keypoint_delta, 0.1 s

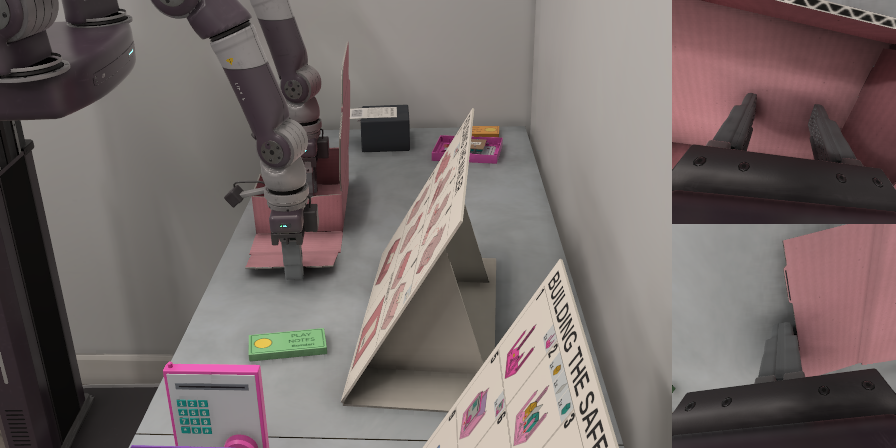R -104 648 1231, 1 100 4, 5 -4 100, 0. L -90 651 1565, 0 100 0, 6 0 100, 60. Base. Camera 666, -2 42 91, 100 5 0

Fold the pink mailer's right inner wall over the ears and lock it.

R499492503502501510502499510 L500505501500500504500499495 B500500500
